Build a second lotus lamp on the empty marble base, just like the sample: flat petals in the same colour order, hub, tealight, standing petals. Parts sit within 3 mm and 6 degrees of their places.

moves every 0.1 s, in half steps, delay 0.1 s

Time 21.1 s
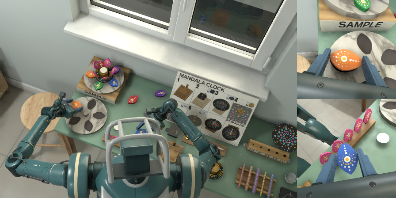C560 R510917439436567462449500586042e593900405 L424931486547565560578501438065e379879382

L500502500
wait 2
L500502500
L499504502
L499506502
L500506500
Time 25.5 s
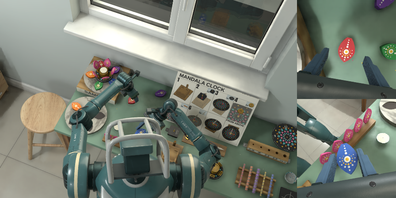C560 R510917439436567462449500586042e593900405 L498927500518597515565500424073e442874432

L500502497
hold
L500500500
hold
hold
L503526502500500500489
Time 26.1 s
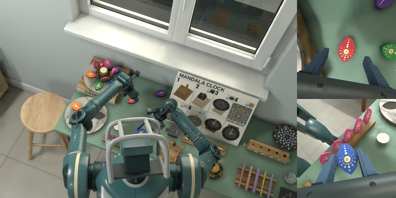C560 R510917439436567462449500586042e593900405 L498927500518597515565500424073e442874432

L507550505
L506558502500500500500
L502542501
L500524500
L500510500
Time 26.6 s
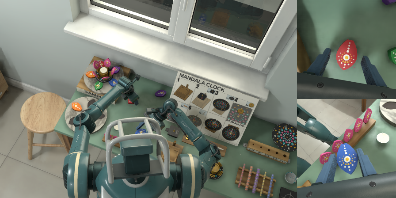C560 R510917439436567462449500586042e593900405 L498938500518597515565500424062e446877431

hold
hold
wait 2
L500498500500500500469
hold
hold
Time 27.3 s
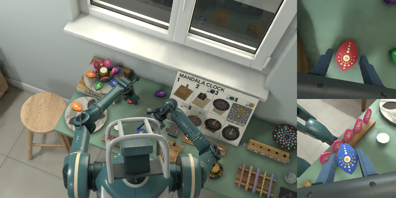C560 R510917439436567462449500586042e593900405 L498938500518597516565500424052e446877431

hold
hold
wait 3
R494500515500512500500e495508494 L498468499500508500500
R487500530500526500500 L498438499500518500500
R477486530499534502500 L500430500501528498500
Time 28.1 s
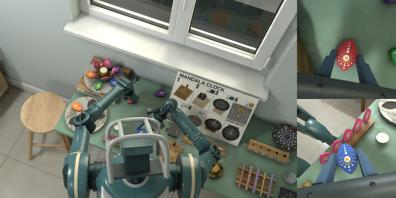C560 R509917440435567464451500587042e593901405 L498936500518597515563500423043e445876431

R471470524500536500500 L502444497500536500500
R470462523500538500500 L501454498500540500500
R470462525502538501500 L501456498500540500500
R473462528500538503500 L500460497500540500500
R477460530499536502500 L500462497500538500500
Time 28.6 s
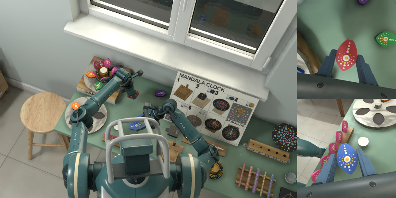C560 R502909448426567489485500599042e591902404 L499920500523597508533500406043e443868434

R482460526500532500500 L500462497500534500500
R487466518500526500500 L501464498500528500500
R493478510500516500500 L501476498500518500500
hold
hold
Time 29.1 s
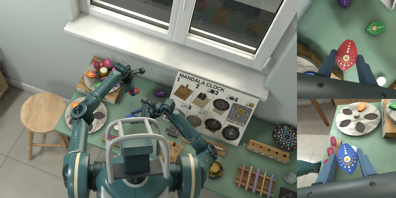C560 R498901453426567505507501600042e590901406 L499912499524597503510500400043e445864435

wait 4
R501502498
hold
hold
hold
B499501499
B499502498
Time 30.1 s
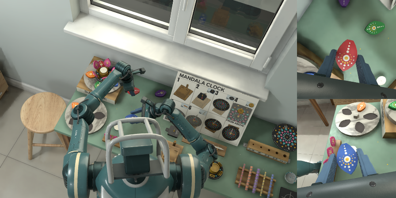C560 R498902453426567505508501600042e590901406 L499912499524597502510500400043e445864435

B499505496
B499507494
B499510492
B498513490
B498516488
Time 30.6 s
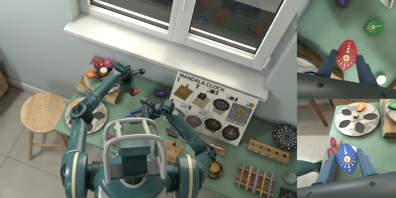C560 R497901452426567506509501600042e588901404 L499912498524597502508500400043e443864436

B498518486
B497520484
B497522482
B497525480
B497527478
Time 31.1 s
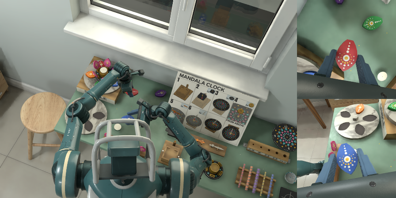C560 R493901451426567511515501599042e579901397 L497912497524597501502500400043e437864438

B496529477
B496531476
B496533474
L499500502 B496534473
B495535472
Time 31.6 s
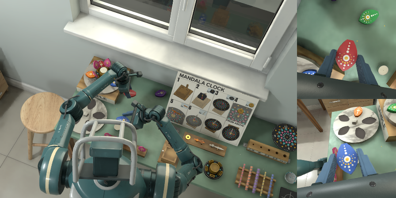C560 R486901450428567517524501597042e567901388 L494912495524597498493500400043e429864442

B495537471
B495538469
B496539469
B496540468
B495541468
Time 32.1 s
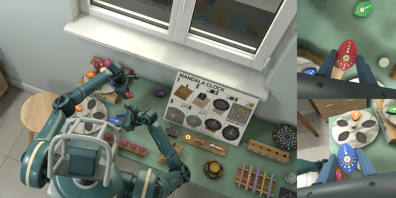C560 R477901449430567525534501594042e551901378 L490912494524597496482500402043e420864447

B495541467
B495542467
B495542466
B495542466
B495542467
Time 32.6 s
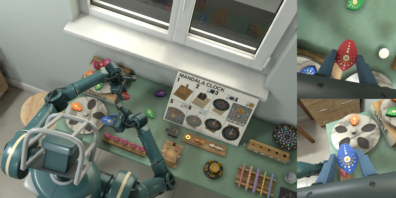C560 R468901449433567533545501589042e532901370 L486912492523597493470500404043e411864454

B495542467
B495541467
B495540468
B495540469
B496539469
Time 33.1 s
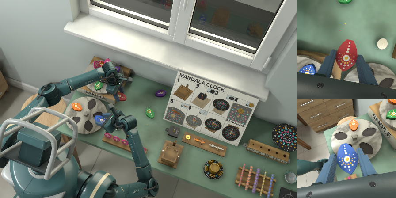C560 R459901451438567541556501583042e513901364 L482912491522597490459500409043e403864462

L500500500 B496537470
B496536471
B495535472
B496534473
B496532475
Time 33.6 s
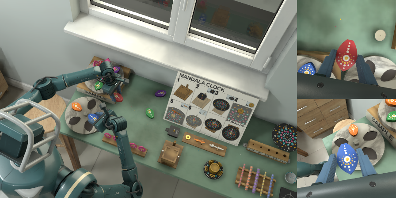C560 R451901453443567548564501577042e496901361 L478912490521597488450500414043e397864470

B496530477
B496527478
B497525479
B497523481
B497522483
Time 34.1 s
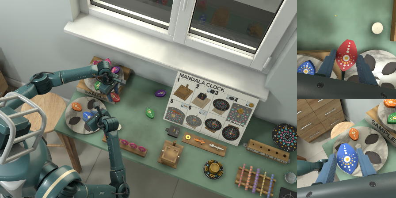C560 R445901455446567552570501572042e485901360 L475912490520597486443500418043e393864476

B497519485
B498517487
B498514489
B498512491
B499509493
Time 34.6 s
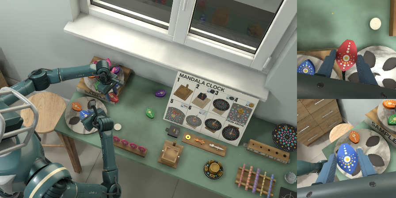C560 R441901457449567554573501568042e476901360 L473912490519597485439500421043e390864480

B499506495
B500503497
hold
hold
hold
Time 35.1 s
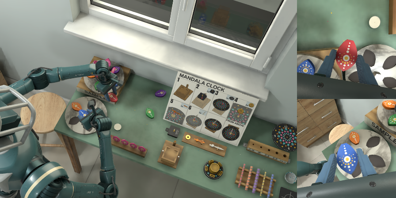C560 R440901457450567555575501567042e474901360 L473912490519597485438500422043e390864481

hold
R498500506500512500500
R498504510500524500500
R497524508500532500500
R499546502499534502500
R501562498499536502500
